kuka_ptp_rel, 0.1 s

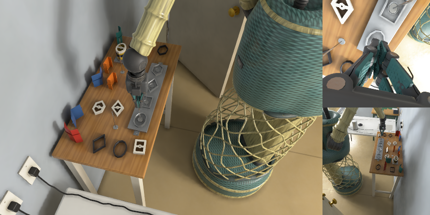R joints 145 -12 26 107 -9 -37 136, 646 84 975, 0 0 -100, -98 18 0, 2. Torso joints 629. Base. Camera 663 744 1811, -10 -59 -80, -99 15 1

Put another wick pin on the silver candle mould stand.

PTP_REL {A1 -0.16, A2 -0.04, A3 -0.10, A4 0.01, A5 -0.01, A6 0.17, A7 -0.05}
GRIP(0.0)
